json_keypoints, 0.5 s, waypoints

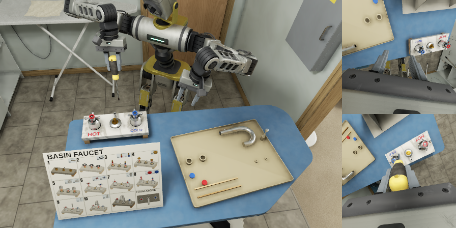R 447 -47 390, 25 15 -96, 26 -96 -9, 31. L 464 275 352, 6 -23 -97, 17 -96 23, 50. Base. Camera 1108 427 1040, -61 -20 -76, -36 93 5
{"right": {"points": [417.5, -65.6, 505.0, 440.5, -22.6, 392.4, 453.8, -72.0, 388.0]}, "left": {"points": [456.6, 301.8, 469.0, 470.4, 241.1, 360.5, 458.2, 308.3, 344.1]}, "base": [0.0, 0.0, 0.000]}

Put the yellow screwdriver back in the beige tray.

{"right": {"points": [349.1, -18.2, 521.5, 367.1, 36.6, 414.3, 398.6, 9.5, 413.7]}, "left": {"points": [462.7, 289.3, 497.6, 459.9, 217.5, 395.2, 429.8, 278.5, 377.4]}}
